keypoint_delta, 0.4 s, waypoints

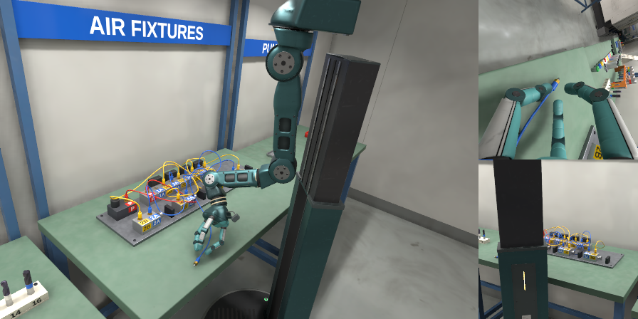R -43 689 781, -32 56 -77, -91 -42 7, 25, tips 0 -21 153, 18 10 153, -19 11 153. Base. Camera 730, 5 41 91, 99 -12 0

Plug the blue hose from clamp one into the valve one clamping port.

R490520478504501500496498501t500500500i500500500m500500500 B500500500
